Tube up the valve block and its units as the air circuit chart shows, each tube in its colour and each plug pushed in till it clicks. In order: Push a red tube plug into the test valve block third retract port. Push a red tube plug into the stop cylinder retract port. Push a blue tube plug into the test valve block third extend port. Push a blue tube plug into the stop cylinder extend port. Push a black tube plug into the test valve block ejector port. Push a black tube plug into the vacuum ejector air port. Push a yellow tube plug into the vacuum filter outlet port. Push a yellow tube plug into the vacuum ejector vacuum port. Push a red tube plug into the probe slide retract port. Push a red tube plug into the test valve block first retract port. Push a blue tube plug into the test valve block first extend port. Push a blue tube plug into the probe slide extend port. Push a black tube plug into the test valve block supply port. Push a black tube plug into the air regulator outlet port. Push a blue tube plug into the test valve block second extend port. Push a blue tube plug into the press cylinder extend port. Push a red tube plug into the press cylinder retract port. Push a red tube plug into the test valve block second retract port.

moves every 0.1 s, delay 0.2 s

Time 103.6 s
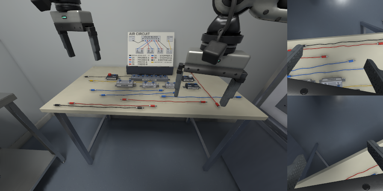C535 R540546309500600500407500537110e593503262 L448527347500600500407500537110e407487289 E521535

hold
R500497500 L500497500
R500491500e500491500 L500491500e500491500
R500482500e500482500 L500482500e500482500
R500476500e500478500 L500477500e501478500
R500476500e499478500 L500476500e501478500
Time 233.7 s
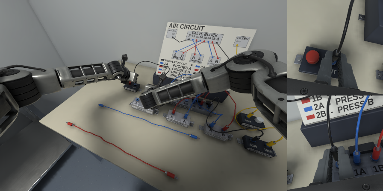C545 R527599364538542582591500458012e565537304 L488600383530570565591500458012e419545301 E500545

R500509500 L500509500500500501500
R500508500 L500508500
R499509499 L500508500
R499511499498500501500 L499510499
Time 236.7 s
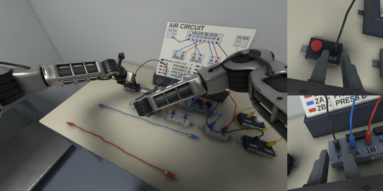C545 R520592349538544581590501457024e561528305 L483588373528573563591501458024e409538297 E500545

R497458462487492505500e521452490 L486463481488508506500
R508467466483486505500e546463485 L483478479486514508500
R519478471479481505500e567477478 L479491478486518509500
R522488476478478505500e574495473 L480502479486521510500
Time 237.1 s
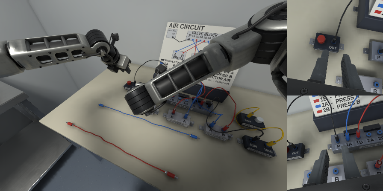C545 R517573332527559576594501466024e570509300 L478571365527583549587501450024e405525295 E500545

R520496480479477503500e567503470 L480508482487521510500
R517503483479477501500 L483513485488521511500
R515508484479477499500 L484516487489521512500
R514512485479478498500 L486518488490521513500
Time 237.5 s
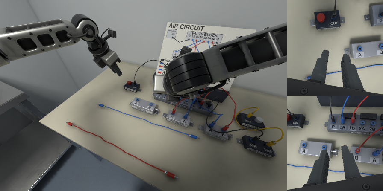C545 R525569323503579561600501494024e593508291 L470572357525593526570501429024e403524294 E500545

R513515486479478496500 L486519489492521514500
R512517486480477493500 L487519491493521515500
R513518487480477491500 L487519492494520515500
R514518487481477490500 L487519493495520515500
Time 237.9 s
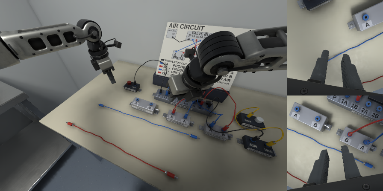C545 R531574316490594531596501527024e606512282 L463579352511599506543501410024e407525297 E500545

R514517488483477489500 L487519494497521516500
R515517488484477487500 L487518494498521516500
R516517489485477485500 L487518494499520516500
R517520489486477484500e477501517 L487519495500520516500
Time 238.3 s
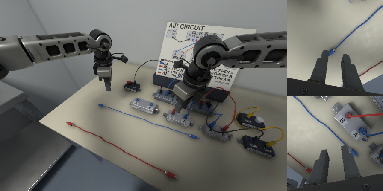C545 R537581310498600500581501559024e604515284 L458588349487599499513501401024e413526300 E500545

R518523490488477483500e476503517 L487520495501521515500
R518527491490479484500 L487520495502519514500
R517531491492482485500 L488519495503516512500
R514528493495486488500 L490515496503512509500
